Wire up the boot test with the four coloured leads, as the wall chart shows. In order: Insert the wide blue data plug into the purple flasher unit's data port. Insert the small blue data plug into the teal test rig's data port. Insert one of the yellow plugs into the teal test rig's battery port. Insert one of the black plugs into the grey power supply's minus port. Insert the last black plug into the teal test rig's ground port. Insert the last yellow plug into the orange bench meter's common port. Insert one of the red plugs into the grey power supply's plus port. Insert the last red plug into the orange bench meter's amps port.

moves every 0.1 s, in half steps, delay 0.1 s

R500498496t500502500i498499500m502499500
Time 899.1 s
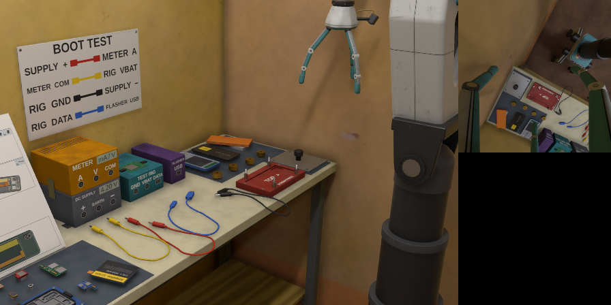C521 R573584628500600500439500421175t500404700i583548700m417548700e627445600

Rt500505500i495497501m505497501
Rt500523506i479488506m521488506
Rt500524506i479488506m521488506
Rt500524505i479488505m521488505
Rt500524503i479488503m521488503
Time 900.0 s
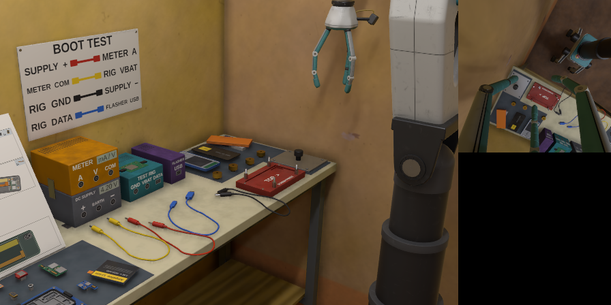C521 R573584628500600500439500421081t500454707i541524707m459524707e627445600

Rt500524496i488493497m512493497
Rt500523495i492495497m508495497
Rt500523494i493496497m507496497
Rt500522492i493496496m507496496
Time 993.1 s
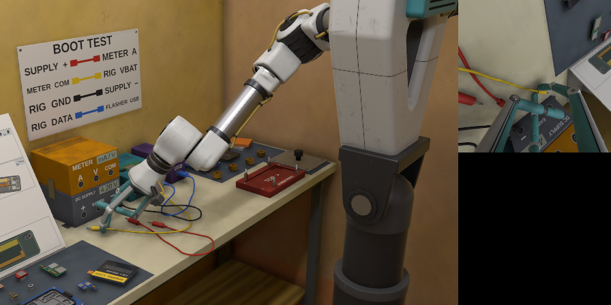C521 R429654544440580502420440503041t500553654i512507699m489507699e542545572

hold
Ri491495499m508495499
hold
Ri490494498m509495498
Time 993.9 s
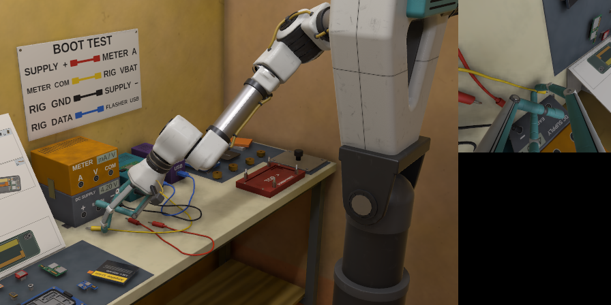C521 R429654544440580502420440503034t500553654i508502700m492502700e542545572

Ri479494491m522495491
Ri478496491m523498491
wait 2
R502498496
R502492496
R502480496
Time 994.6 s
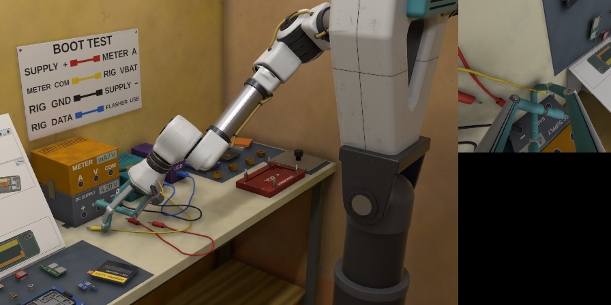C521 R429654544440580502420440503034t500553654i508502700m492502700e542545572

R500472498
R500470498
R500476500
hold
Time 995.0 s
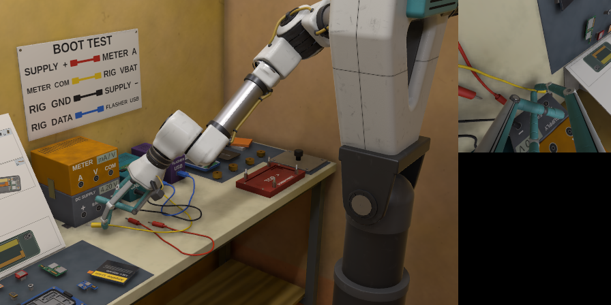C521 R429650544440580502420440503034t500553654i508501700m493502700e542542573

R500492498
hold
hold
hold
R504492496500504500500
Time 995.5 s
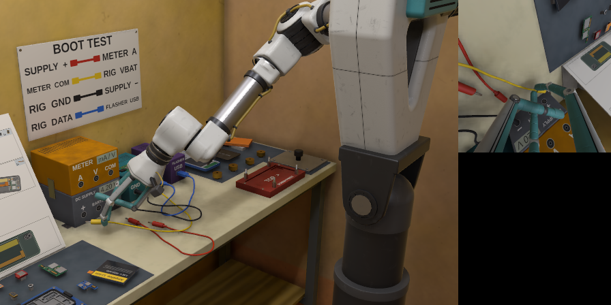C521 R429649544440580502420440503034t500553654i508501700m493502700e542541574

R506486496500510500500
R514472493500520500500e506494506
R517462489500528500500e510492507
R523448487500534502500e506488508
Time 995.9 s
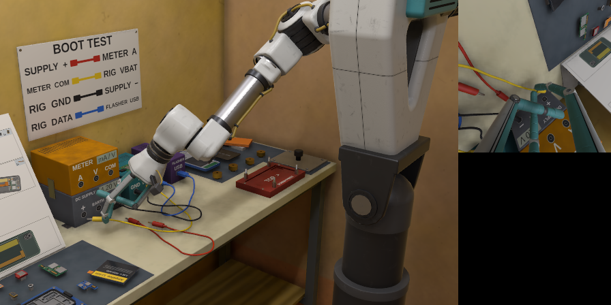C521 R430646544441580507420440509034t500553654i508501700m493502700e543541574

R529440484500538500500e506488508
R533432488500538500500e507484510
R536432492500538500500e504484508
R537442510502538500500
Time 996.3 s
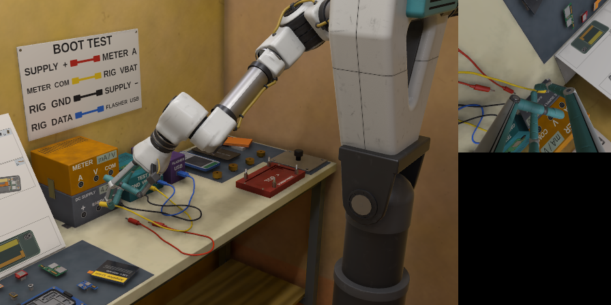C521 R435636543443580519424440526034t500553654i508501700m493502700e544539576

R535454526500540500500
R532468546500540500500
R529480555500538500500
R521490555502532500500e512496507
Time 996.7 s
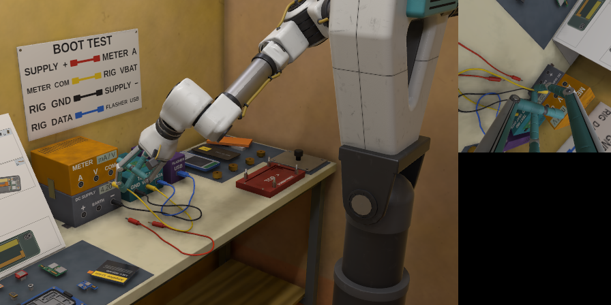C521 R442629549449580531433440543032t500553654i506500699m494503699e546537577

R511494548502524500500
R500498534502514500500
R495500520
R495500510
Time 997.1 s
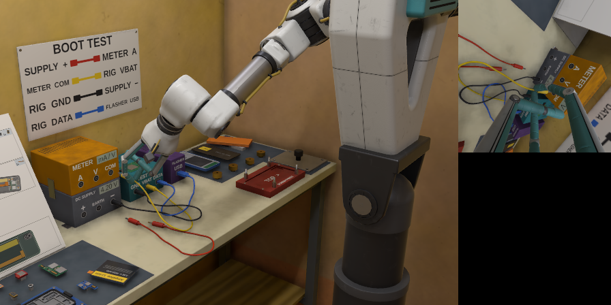C521 R444628558453580538439440551032t500553654i506500699m494503699e547536578

hold
hold
hold
R498496498498504496500
R494496498494508492500
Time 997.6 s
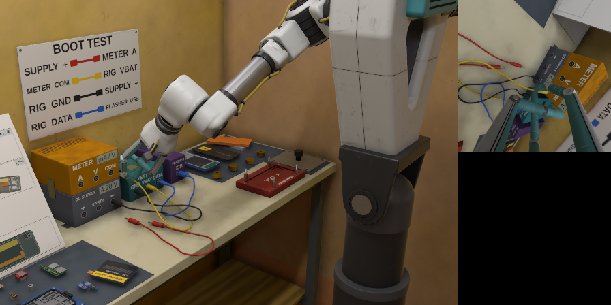C521 R443629559454580539439440551032t500553654i506500699m494503699e547537578

R486494503489514485500
R482494507487518477500
R476492509487518475500
R474494509487516479500
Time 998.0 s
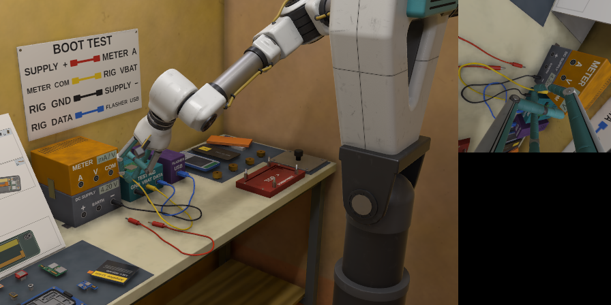C521 R442629560462585537438447558032t500553654i506500699m494503699e542535576

R474494509491510486500e465482484
R477496511
R481496511
R485496511
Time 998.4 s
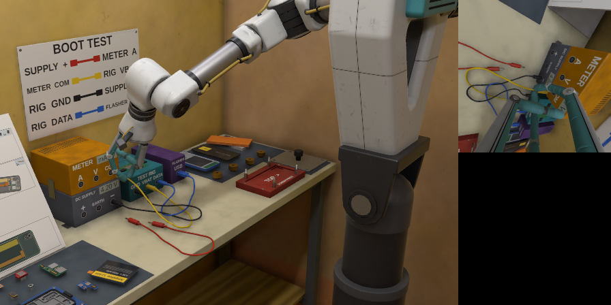C521 R438629562474590534438457566032t500553654i506500699m494503699e536531573

R488496507
hold
hold
hold
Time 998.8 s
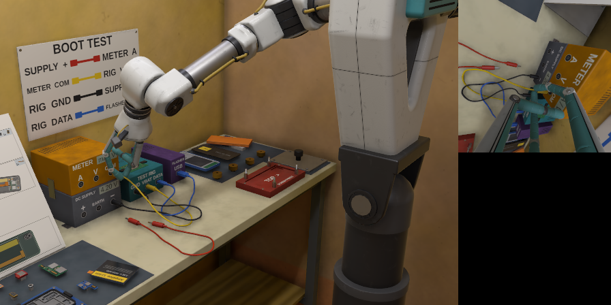C521 R436629564474590534438457566031t500553654i506500699m494502699e534531572

R496498500
R494498502
R490498507504500506500
R486498509509500512500
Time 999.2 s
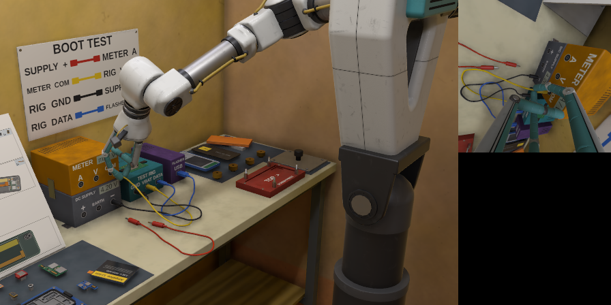C521 R435629564474590534438457566031t500553654i506499698m494502699e534531572

R487498511515500521500
R485498511522500529500
R485498511526500535500e518534501
R483498511528500537500e516538497
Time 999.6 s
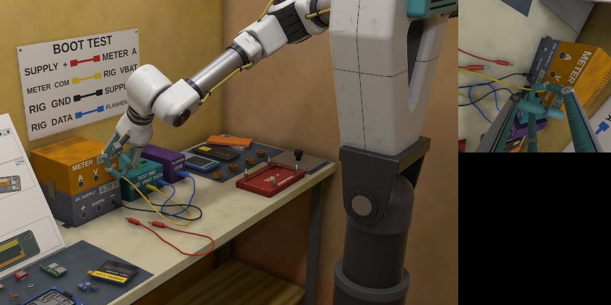C521 R433628566464583542444445562034t500553654i505494697m492497698e536534572

R484496509524500531500e512530497
R484496509517500523500i498517503m509513501
Ri503520505m509513501
R486496509506500508500i509523507m510512501
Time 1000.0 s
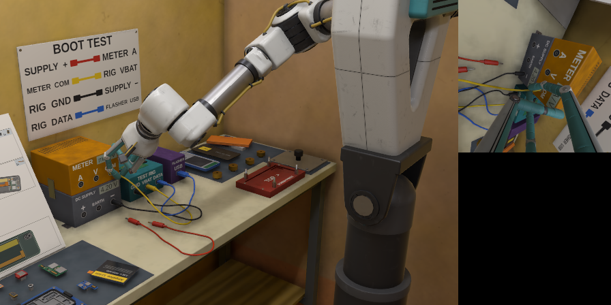C521 R432628567452572551454430555039t500553654i503489694m490493698e538540572

R490496509i511524507m513511500
R494498504i511524507m515509500
R498498500i511524507m516509499
R505502488i491493497m506513501
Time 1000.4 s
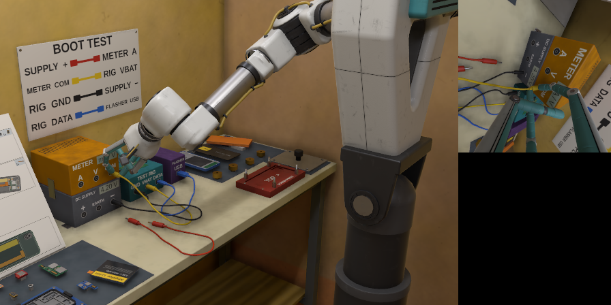C521 R432628567451570552455429554041t500553654i513511701m494492697e539541572

R507504484m503516501
R505502486m502517500
Ri490490496m504516499
Ri486485494m508513498
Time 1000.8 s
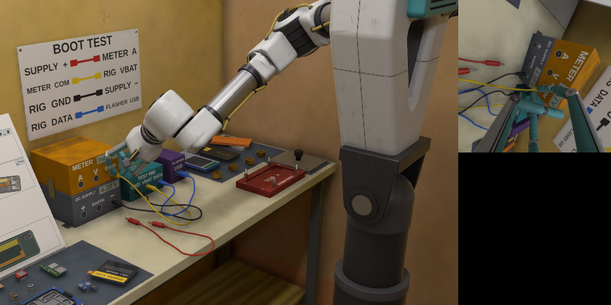C521 R433629566450569552455428553035t500553654i508507700m493503698e540542572

Ri486484492m509504498
R504502498i487485492m502492500
Ri489489493m498489501
Ri492496496m496491501
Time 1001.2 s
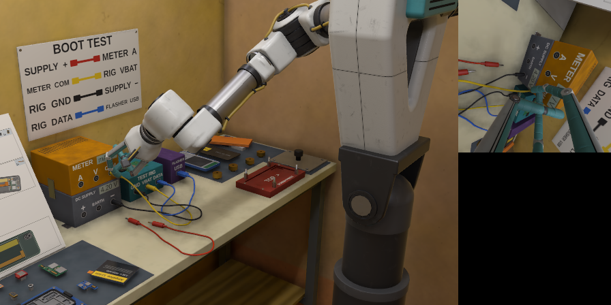C521 R433628565450569552455428553033t500553654i498493694m501508697e540542572

R502498498500500500500i499506502
Ri505516506m496494501
Ri510523507m493491501
Ri509515505m496493500
Ri505507503m498493500
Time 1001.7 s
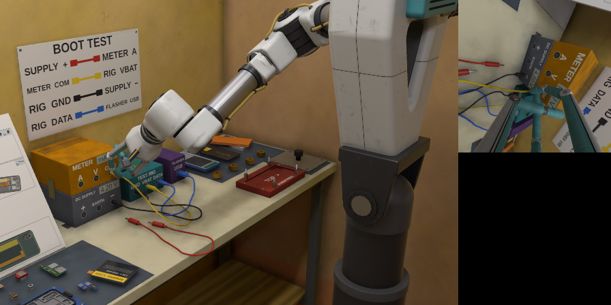C521 R433628565449569552456428553030t500553654i499497696m498507699e540542572

R500502500i499498499m503493498
Rm507496497
Ri506501500m498500498
Rm492504499
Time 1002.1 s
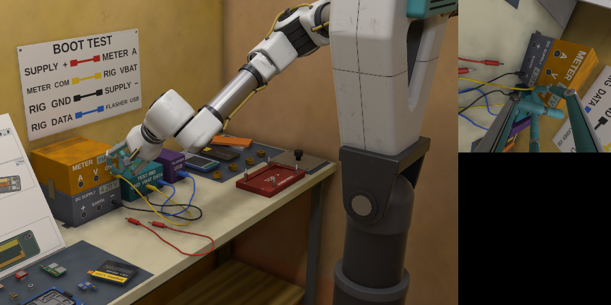C521 R433628566450569552456428553031t500553654i505504699m495502699e540542572

Rm491505499
Rm488506501
Ri501500500m496503502
Rm501500502
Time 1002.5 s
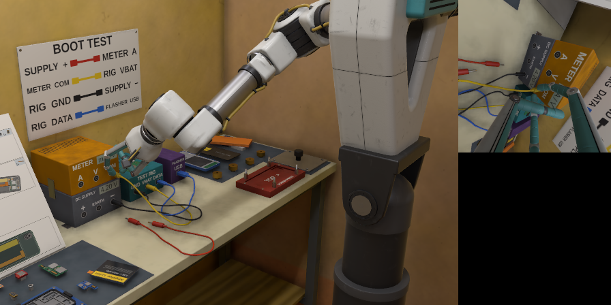C521 R433628565450569552455428553042t500553654i511507699m486507697e540542572

Rm505498501
hold
hold
Rm501500500
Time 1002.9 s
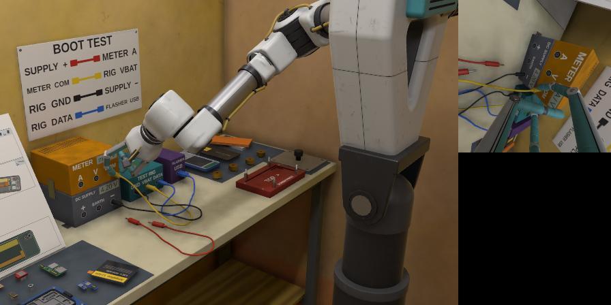C521 R433628565450569552455428553041t500553654i511506699m487507699e540542572

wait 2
R504488494
R509478487
R517468471500498498500
R523466451498494496500
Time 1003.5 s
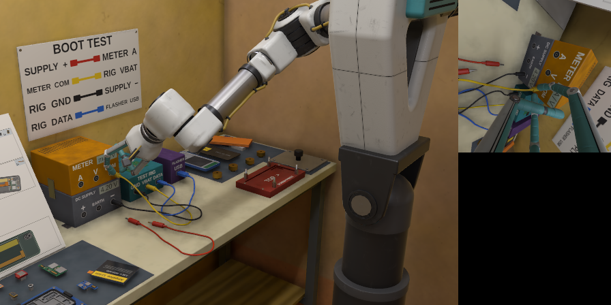C521 R433627565450569552455428553041t500553654i511506699m488507699e540541573

R526486425496488492500e496490502
R527514412495486490500e492502494
R530552422493482488500e495516490
R535576446493482486500e508526494
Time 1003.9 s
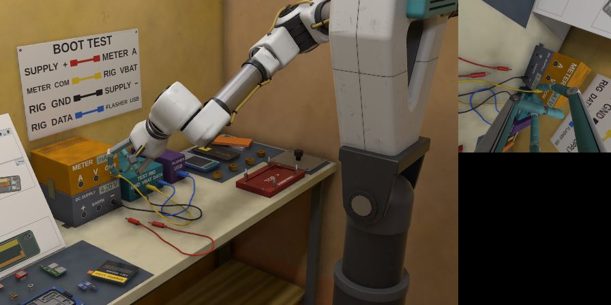C521 R438625554449572548450430552041t500553654i511506699m488507699e540540573

R543580480493482486500e526522507
R548572501493482486500e541514518
R541546516493486490500e541502522
R531528516496488492500e533494520
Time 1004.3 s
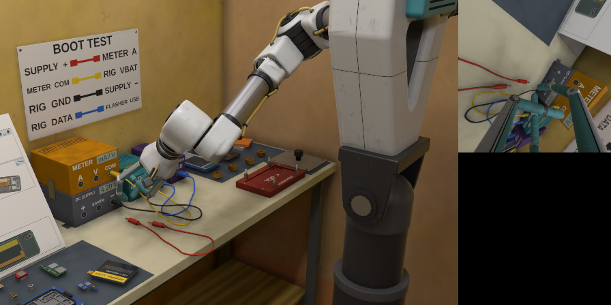C521 R444638548451577540440437548041t500553654i511506699m488507699e543544573

hold
hold
R502498498
hold
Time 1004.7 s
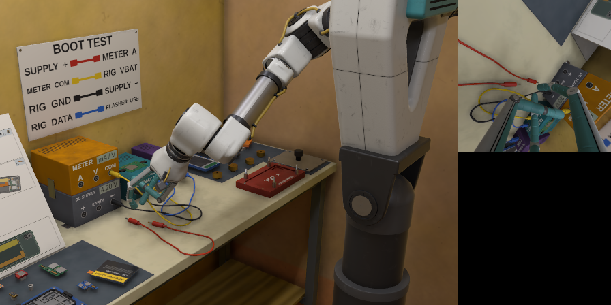C521 R448642550451580535435440546041t500553654i511506699m488507699e546543575

hold
R500498498
hold
hold
R498498498
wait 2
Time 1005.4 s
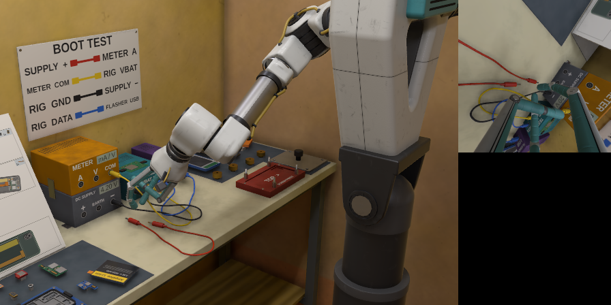C521 R448642550451580535435440546041t500553654i511506699m488507699e546543575

hold
R502502498
R502508498
R502518496498502500500
R502528496
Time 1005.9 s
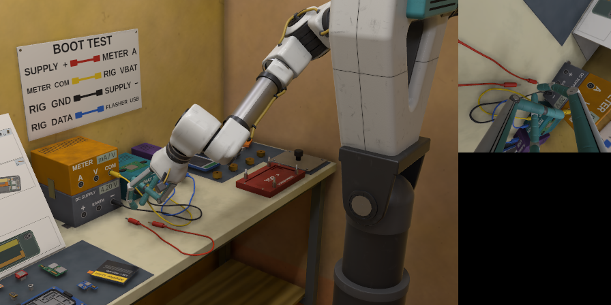C521 R448643550451580536435440546041t500553654i511506699m488507699e546544575

R502540494
R502546496e499526488
R500546498e497524486
R498538500e497520488
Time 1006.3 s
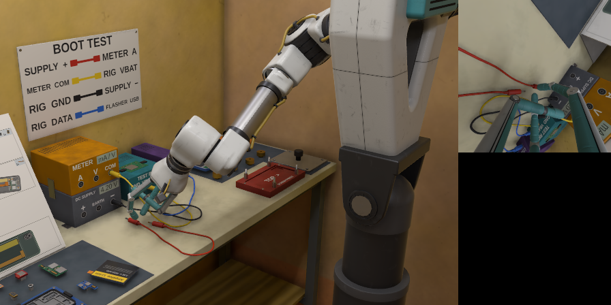C521 R448650550452580535435440548041t500553654i511506699m488507699e546548573

R494524502e498512492
R494512502
R494502502
hold
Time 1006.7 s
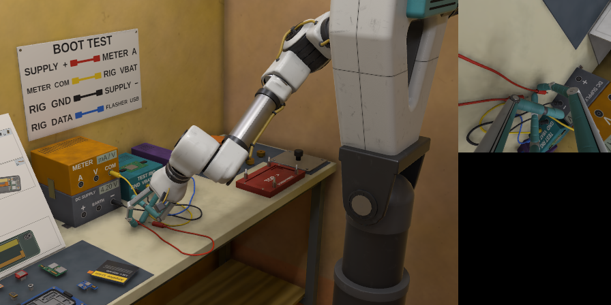C521 R447654551452580535435440548041t500553654i511506699m488507699e545550572

hold
R500498498
hold
hold
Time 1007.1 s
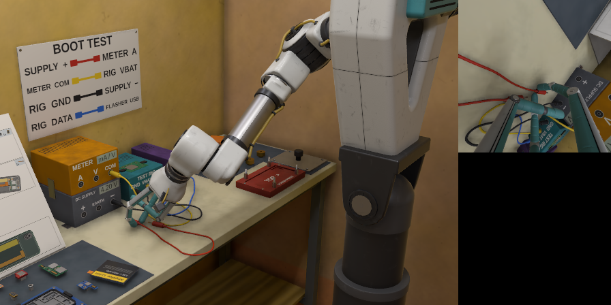C521 R447654551452580535435440548041t500553654i511506699m488507699e545550571

Ri492495499m509495499
hold
Ri490495498m511494498
Ri486493496m513493496
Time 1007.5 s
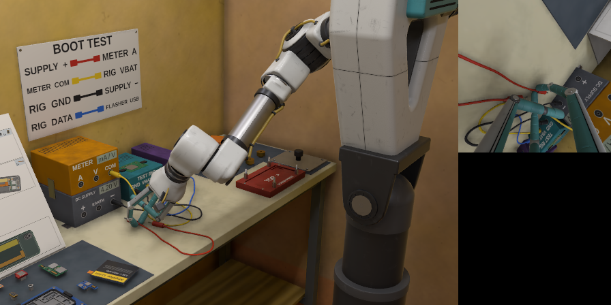C521 R447654551451580535436440548035t500553654i508504700m492504699e545550571

Ri482491493m516492494
Ri480491492m518492493
Ri479493491m520493491
Ri478495491m522495491
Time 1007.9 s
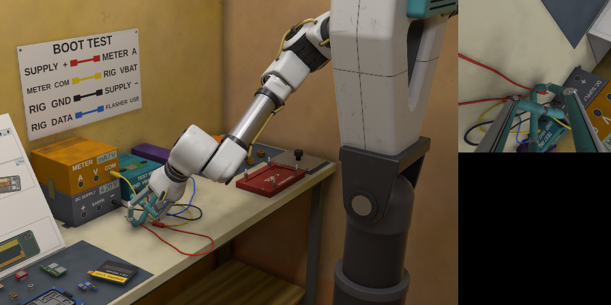C521 R447654551451580535436440547033t500553654i507502700m492502700e545550572

Ri478497491m523497491
Ri477498491m524498491
Ri476499491m524500491
hold
hold
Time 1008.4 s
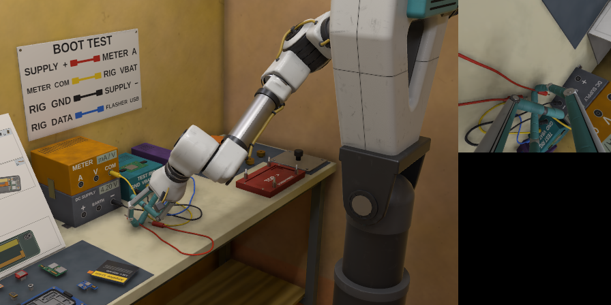C521 R447654551451580535436440548033t500553654i507504700m494503699e545550572

hold
R500496498
R500490498
R500478498
